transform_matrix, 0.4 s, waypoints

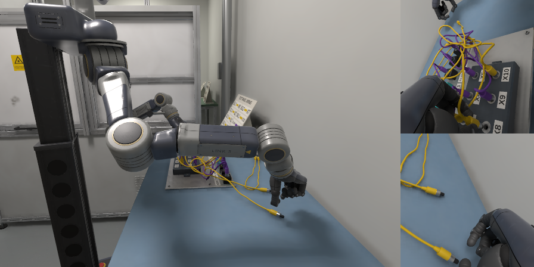R 504 -495 49, 0 0 -100, 91 41 0, 9, tips 17 30 106, 18 64 108, 6 43 74, -10 40 66, -21 39 59. L 358 -12 83, 9 2 -100, -41 91 -2, 0, tips 14 -37 124, 16 -59 125, 7 -45 63, -10 -43 56, -22 -42 51. Base. Camera 100 -929 405, 34 90 -26, 93 -36 -1
right matrix: -0.412 0.911 0.000 0.504 0.911 0.412 0.000 -0.495 0.001 0.000 -1.000 0.049; gripper: 0.009; thumb: 0.017 0.030 0.106; index: 0.018 0.064 0.108; middle: 0.006 0.043 0.074; ring: -0.010 0.040 0.066; little: -0.021 0.039 0.059
left matrix: -0.908 -0.408 0.093 0.358 -0.408 0.913 0.022 -0.012 -0.094 -0.018 -0.995 0.083; gripper: 0.000; thumb: 0.014 -0.037 0.124; index: 0.016 -0.059 0.125; middle: 0.007 -0.045 0.063; ring: -0.010 -0.043 0.056; little: -0.022 -0.042 0.051
base: 0.000 0.000 0.000

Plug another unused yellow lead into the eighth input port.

right matrix: -0.412 0.911 0.000 0.504 0.911 0.412 0.001 -0.494 0.001 0.000 -1.000 0.049; thumb: 0.017 0.029 0.106; little: -0.021 0.039 0.060
left matrix: -0.908 -0.408 0.093 0.358 -0.408 0.913 0.021 -0.012 -0.094 -0.019 -0.995 0.083; thumb: 0.018 -0.061 0.114; index: 0.021 -0.035 0.114; middle: 0.007 -0.045 0.062; ring: -0.010 -0.044 0.056
